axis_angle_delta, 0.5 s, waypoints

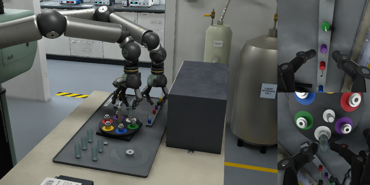R 623 64 108, -2 0 -100, -94 35 2, 18, tips 0 -19 144, 23 78 145, 0 17 146, -23 78 145. L 692 238 54, 0 0 -100, 100 4 0, 29, tips 0 25 145, 23 -99 133, 0 -22 147, -23 -99 133. Base. Camera 1036 -1081 670, -29 88 -38, 95 31 0

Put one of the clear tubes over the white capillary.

right position: 0.0 0.1 0.2; rotation: -0.04 0.00 1.00 0.4; gripper: 2.4; thumb: 0.0 -0.3 0.0; index: 0.0 0.1 -0.1; middle: 0.0 0.4 0.0; ring: 0.0 0.1 -0.1
left position: 0.0 0.0 -1.8; rotation: -0.13 0.00 0.99 0.4; gripper: 0.0; thumb: 0.0 -1.1 0.0; index: 0.0 -0.3 -0.3; middle: 0.0 1.1 -0.1; ring: 0.0 -0.3 -0.3
base: 0.0 0.0 0.0
